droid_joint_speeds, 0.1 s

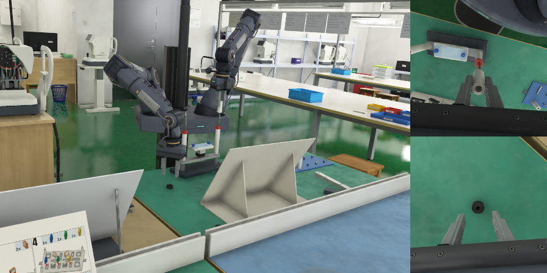R joints 23 68 36 88 -73 57 -98, 519 -159 820, 0 0 -100, -53 -85 0, 46. L joints -19 7 13 128 -22 58 73, 288 115 1065, 0 0 -100, -47 88 0, 21. Torso joints 584. Base. Camera 1974 -493 1389, -92 30 -26, 29 95 7

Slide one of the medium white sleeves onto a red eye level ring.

[0.00, 0.00, 0.00, 0.00, 0.00, 0.00, 0.00, 0.58, 0.04, 0.27, -0.10, 0.21, -0.23, -0.46, 0.16, 1.00, 0.000, 0.000, 0.000, 0.00]
